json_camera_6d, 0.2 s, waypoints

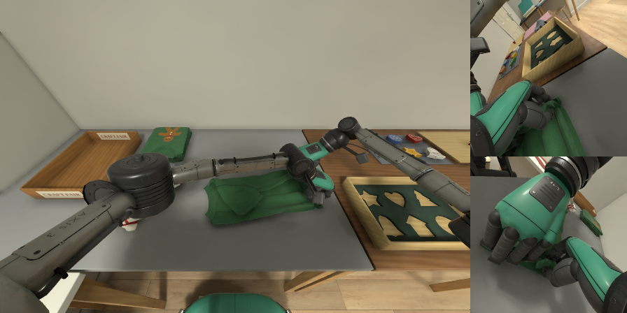R 242 69 594, -5 71 70, -99 5 -13, 9, tips 16 40 122, 20 63 125, 4 65 124, -13 61 121, -28 62 109. L 259 142 521, 4 72 69, -99 13 -7, 4, tips 15 -43 121, 20 -61 124, 4 -62 124, -13 -59 122, -27 -60 109. Base. Head 0 36. Camera 481, 0 -72 -70
{"right": {"position": [0.242, 0.069, 0.594], "rotation": [0.131, 0.704, -0.698, -0.990, 0.054, -0.131], "gripper": 0.009, "thumb": [0.016, 0.040, 0.122], "index": [0.020, 0.063, 0.125], "middle": [0.004, 0.065, 0.124], "ring": [-0.013, 0.061, 0.121], "little": [-0.028, 0.062, 0.109]}, "left": {"position": [0.259, 0.142, 0.521], "rotation": [0.141, 0.683, -0.717, -0.989, 0.128, -0.074], "gripper": 0.004, "thumb": [0.015, -0.043, 0.121], "index": [0.020, -0.061, 0.124], "middle": [0.004, -0.062, 0.124], "ring": [-0.013, -0.059, 0.122], "little": [-0.027, -0.060, 0.109]}, "base": [0.000, 0.000, 0.000], "head": [-0.001, 0.630]}

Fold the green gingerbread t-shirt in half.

{"right": {"position": [0.243, 0.070, 0.595], "rotation": [0.131, 0.703, -0.699, -0.990, 0.061, -0.125], "gripper": 0.000, "thumb": [0.017, 0.052, 0.117], "index": [0.021, 0.054, 0.123], "middle": [0.004, 0.061, 0.123], "ring": [-0.013, 0.060, 0.121], "little": [-0.028, 0.062, 0.109]}, "left": {"position": [0.258, 0.142, 0.521], "rotation": [0.143, 0.680, -0.719, -0.989, 0.124, -0.079], "gripper": 0.000, "thumb": [0.017, -0.053, 0.117], "index": [0.020, -0.054, 0.122], "middle": [0.004, -0.060, 0.123], "ring": [-0.013, -0.058, 0.121], "little": [-0.027, -0.060, 0.109]}, "base": [0.000, 0.000, 0.000], "head": [-0.001, 0.630]}
